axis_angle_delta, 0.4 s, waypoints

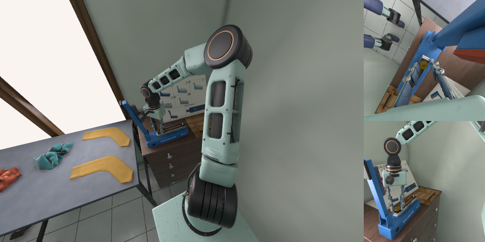R 488 24 116, 1 0 -100, 74 67 1, 34. Base. Camera -7 101 687, 63 -30 -72, -43 -90 0

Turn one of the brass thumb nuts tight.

position: 0.0 0.0 -0.1; rotation: -0.03 0.01 1.00 17.2
base: 0.0 0.0 0.0
